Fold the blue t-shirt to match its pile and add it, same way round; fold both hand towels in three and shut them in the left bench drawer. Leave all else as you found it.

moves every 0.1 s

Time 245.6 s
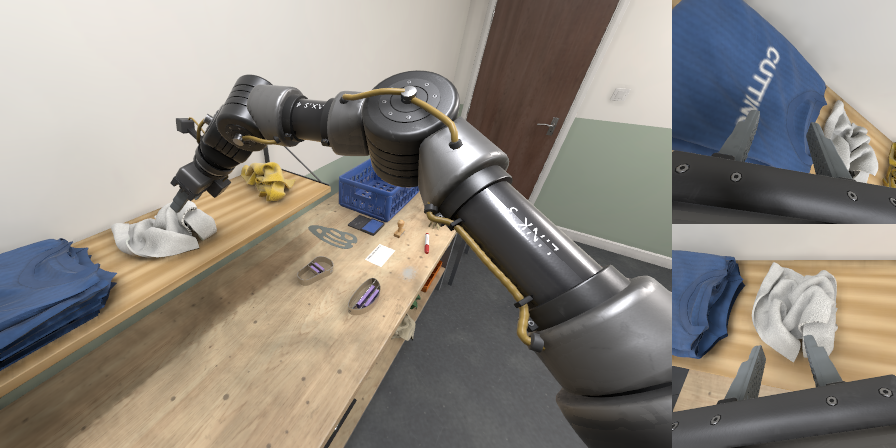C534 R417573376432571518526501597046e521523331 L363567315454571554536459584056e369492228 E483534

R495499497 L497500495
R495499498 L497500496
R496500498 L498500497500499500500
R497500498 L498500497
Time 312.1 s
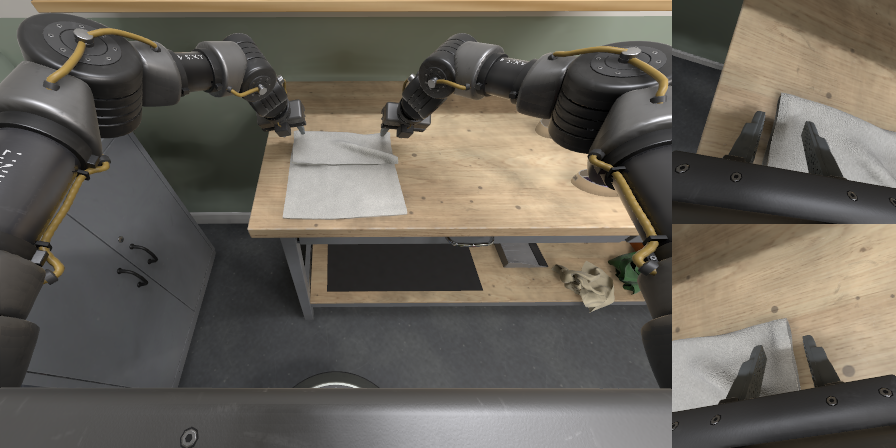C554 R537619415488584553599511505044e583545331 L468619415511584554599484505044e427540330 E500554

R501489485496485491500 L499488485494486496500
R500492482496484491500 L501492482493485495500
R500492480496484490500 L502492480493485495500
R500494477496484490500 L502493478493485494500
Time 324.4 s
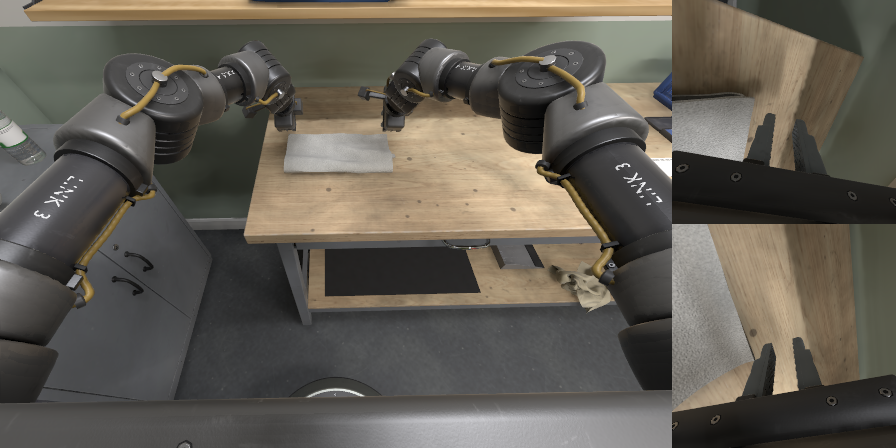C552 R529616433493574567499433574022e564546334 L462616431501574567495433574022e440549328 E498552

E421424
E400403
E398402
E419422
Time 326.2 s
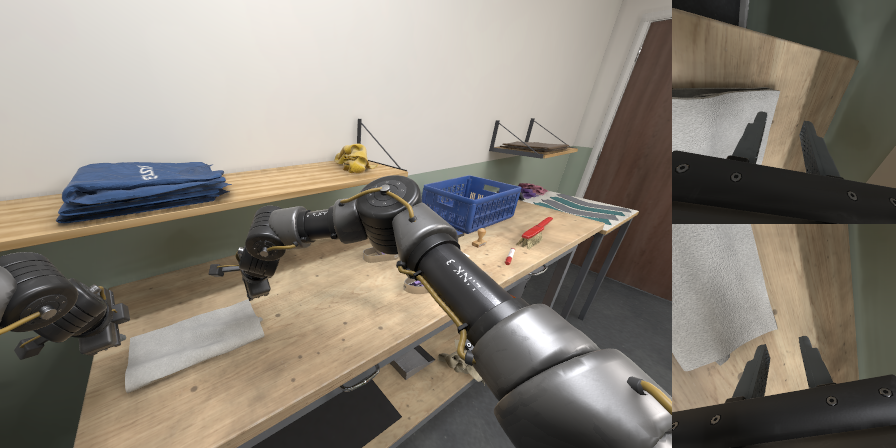C524 R440614400462576553461435566041e524540354 L378614363470576558459435564040e382539267 E469524

R525477463498500499500 L516477457498500499500e483472474
R525477462 L516477455497500499500e486473475
R526476460498500498500 L516476454e488474475
R526477459 L516477454498500499500e491474475
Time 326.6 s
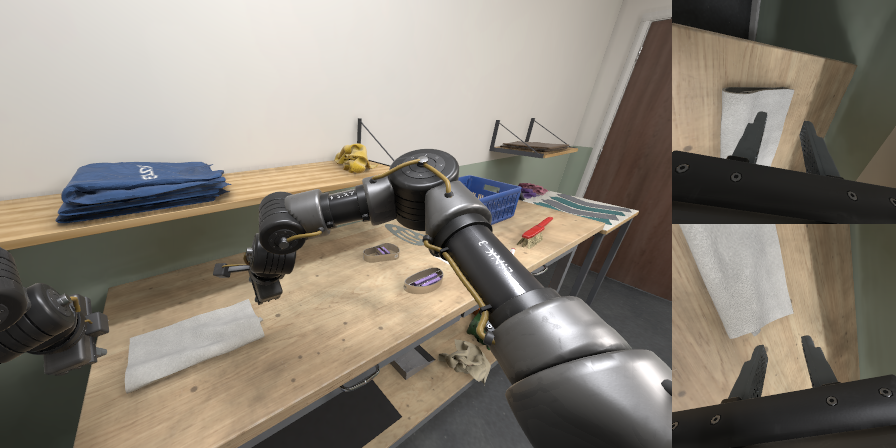C524 R451605384462577551461437567041e534530353 L385605344471577557459436565040e376528256 E469524

R526477459 L517477455498500499500e494474476
R526478460498501498500 L517477456497500498500e496474477
R526477461497501498500 L518478456497500498500e499474478
R527477461497500498500 L518477456497500498500
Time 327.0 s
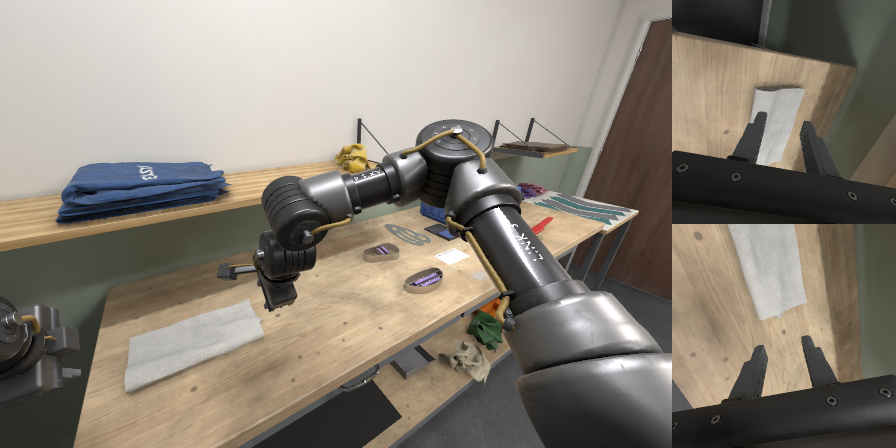C524 R461595368464579550460439568041e541519350 L393595326472579555458439567040e374517246 E469524

R527477462497500497500 L518478457496499499500
R522481469497500497500e511471484 L515481464496499499500
R516487478e508472483 L512487474497500499500
R508494489e504482488 L506494487
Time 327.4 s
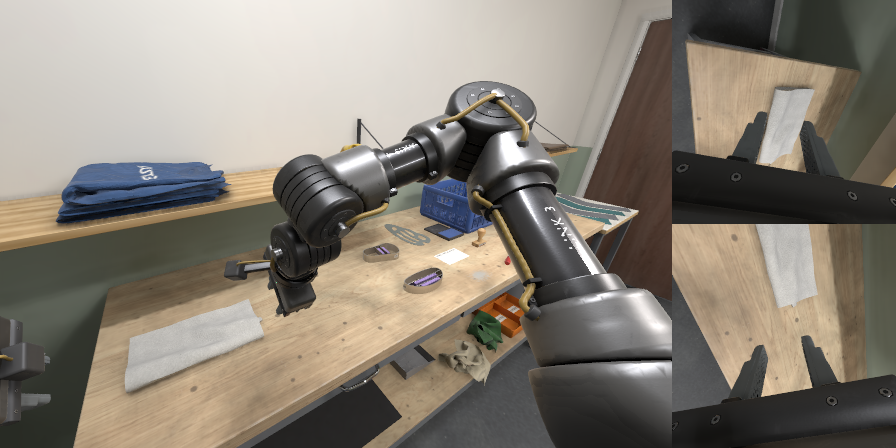C524 R471587355465581547458442570041e546508344 L399587311473581552457442569040e375509238 E469524

R502498496
hold
R499500501499500500500
hold
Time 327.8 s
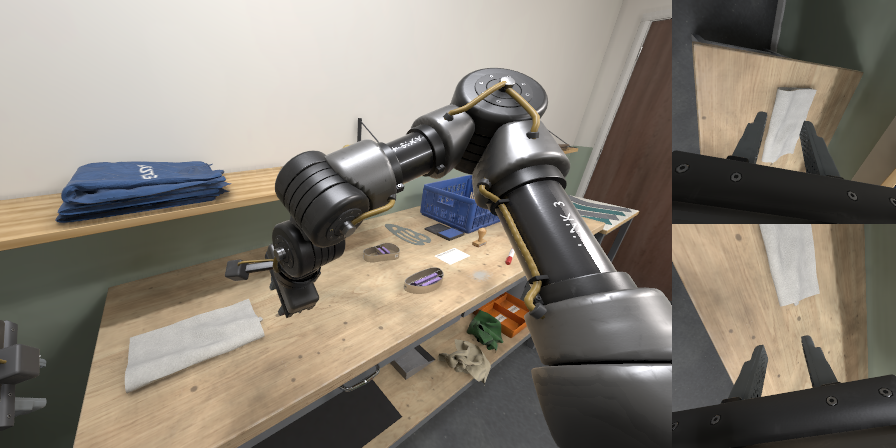C524 R472586354466582547458442570041e547506342 L400586310474582551456443569040e376508237 E469524

hold
L500499499
L500499499
R500500500
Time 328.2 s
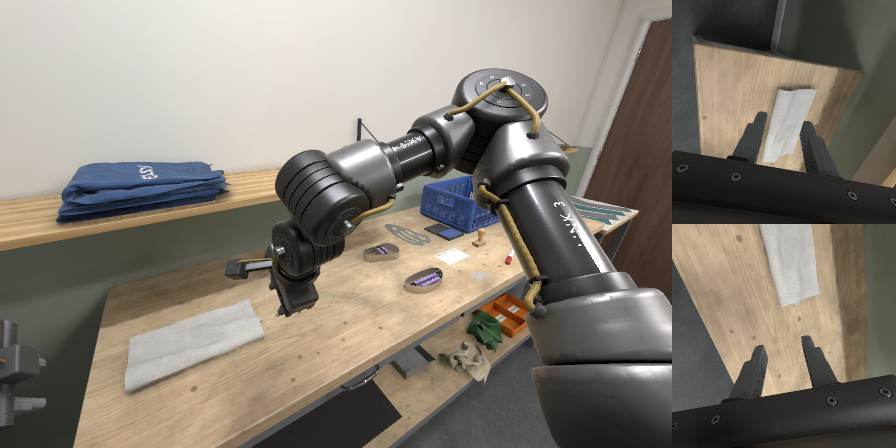C524 R472586354466582546458443570041e547506343 L400586310474582551456443569040e376508237 E469524

L500499500
hold
hold
hold
R500499500 L500499500
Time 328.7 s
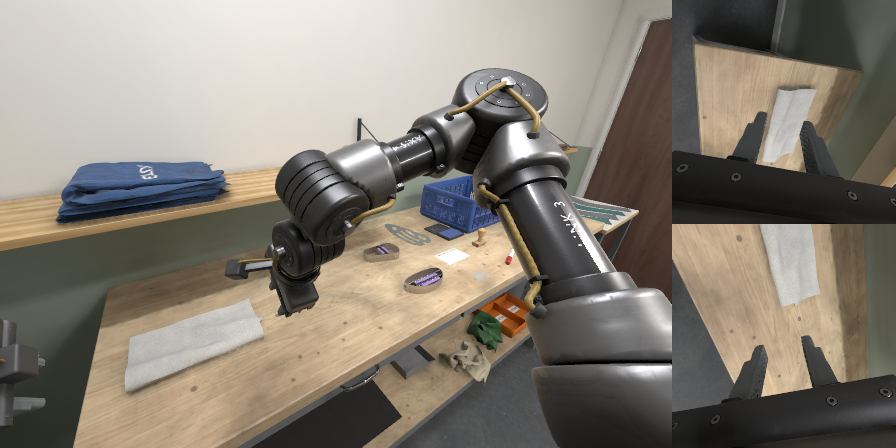C524 R472586354466582546458443570041e547506343 L400586310474582551456443569040e376508237 E469524

R500495500e499494500 L500495500e501493500
R500489499e498489500 L500489500e501488500
R500483499e498483500 L501483499e501483501
R500479499e499480500 L501479499e500480500
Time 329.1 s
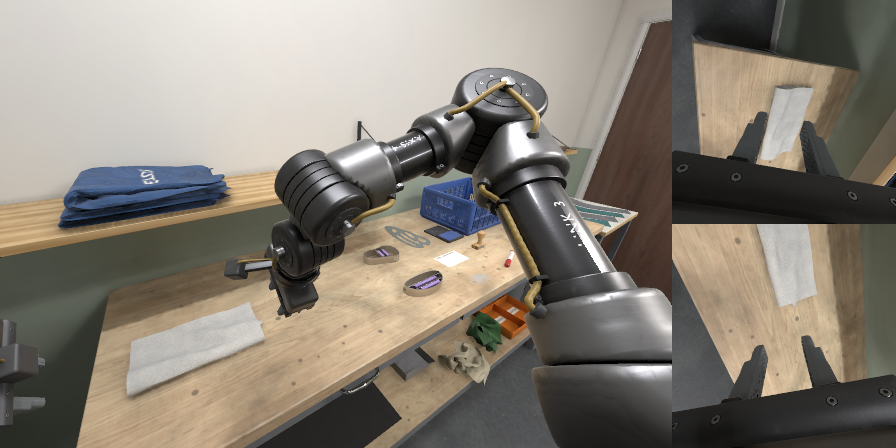C524 R472586354466582546458443570041e547506343 L400586310474582551456443569040e376507237 E469524

R500474500e501476499 L500474500e501476499
R500472500e501475498 L500472500e501475498
R500475500e501476499 L500475500e500476499
R501477500e500477500 L500477499e500477500
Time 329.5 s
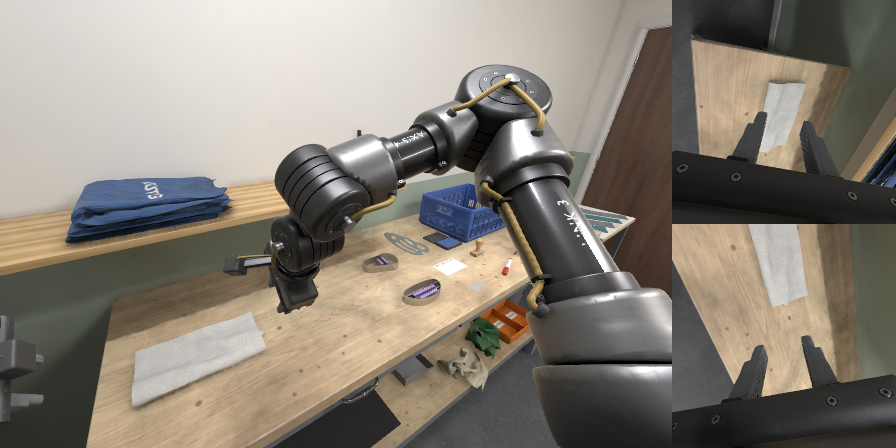C524 R471585354466582546458443570041e547505342 L400584310474582551456442569040e376507236 E469524

R500477500e499477500 L500477500e500477500
R500478500e499478500 L500478500e500478500
R500478500e499478500 L500478500e500478500
R500477500e500478500 L500477500e500477500
